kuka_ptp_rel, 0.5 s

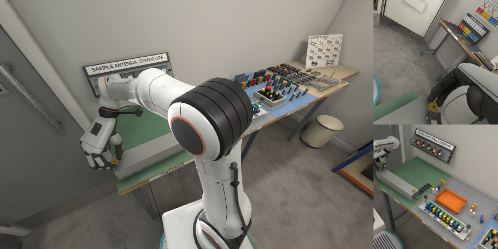R joints -28 11 100 6 100 -145, 391 319 105, -2 0 -100, -69 73 2, 19, tips 21 46 176, 34 85 178, 9 88 178, -14 57 94, -31 55 84. Torso joints 394. Base. Camera 18 132 611, 67 -23 -71, -32 -95 0

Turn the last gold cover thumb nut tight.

PTP_REL {A1 -0.63, A2 -18.06, A3 19.88, A4 17.19, A5 -38.45, A6 50.21}
GRIP(1.6)
SET_thumb({thumb_x 1.5, thumb_y 14.1, thumb_z -2.7})
SET_index({index_x -1.4, index_y -1.7, index_z -1.6})
SET_middle({middle_x 0.0, middle_y -8.2, middle_z -1.6})
SET_ring({ring_x 0.1, ring_y 0.1, ring_z -6.1})
SET_little({little_x 1.3, little_y 1.7, little_z -6.6})
